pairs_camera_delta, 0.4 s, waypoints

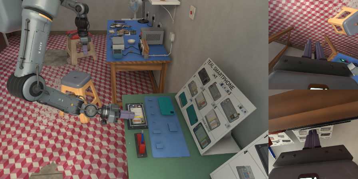R -12 132 996, 96 14 22, -10 -58 81, 2. L -342 -260 1360, -3 82 57, -31 -55 77, 15. Base. Camera 721, 3 -82 -58

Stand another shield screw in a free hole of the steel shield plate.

R: position x=+0 y=+3 z=+1 rotation rx=+0.1 ry=+0.0 rz=+0.1 grip=+4 | L: position x=+0 y=+0 z=+0 | base forward=+0 left=+0 turn_left=+0.0
